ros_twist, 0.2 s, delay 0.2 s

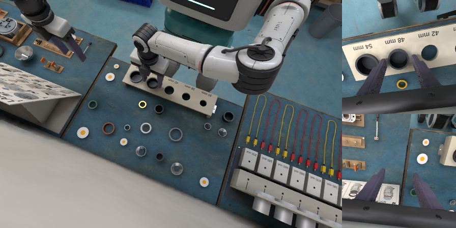R 380 -386 162, 0 0 -100, 0 100 0, 67. L 315 -93 64, 1 0 -100, 1 100 0, 62. Base. Camera 600 97 720, -27 -8 -96, -41 91 4

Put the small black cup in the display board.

right_twist: {linear: {x: 0.000, y: 0.000, z: 0.000}, angular: {x: 0.00, y: 0.00, z: 0.00}}
right_gripper: {position: 0.067}
left_twist: {linear: {x: 0.138, y: 0.112, z: 0.013}, angular: {x: 0.00, y: 0.00, z: 0.00}}
left_gripper: {position: 0.058}
cmd_vel: {linear: {x: 0.000, y: 0.000}, angular: {z: 0.00}}
